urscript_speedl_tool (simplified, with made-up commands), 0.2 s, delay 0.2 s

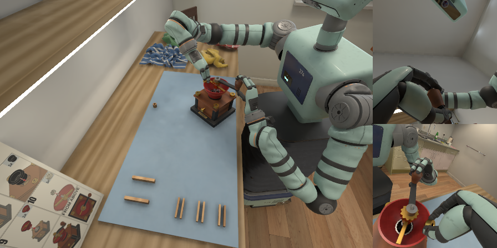R 76 401 573, 34 94 10, 33 -2 -94, 5, tips 13 27 104, 13 51 106, 5 38 52. L 188 392 526, -39 8 92, 7 100 -6, 35, tips 13 -13 104, 20 -58 105, 5 -63 106. Camera 594, 0 76 66, 100 0 0

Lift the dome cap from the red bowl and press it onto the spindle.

right: speedl(in_tool([0.000, 0.000, 0.000, 0.00, 0.00, 0.00]), a=5)
right: rq_move(255)
right: set_thumb([0.000, 0.000, 0.000])
right: set_index([0.000, 0.000, 0.000])
right: set_middle([0.000, 0.000, 0.000])
left: speedl(in_tool([0.000, 0.000, 0.000, 0.00, 0.00, 0.00]), a=5)
left: rq_move(193)
left: set_thumb([0.000, 0.000, 0.000])
left: set_index([0.000, 0.000, 0.000])
left: set_middle([0.000, 0.000, 0.000])
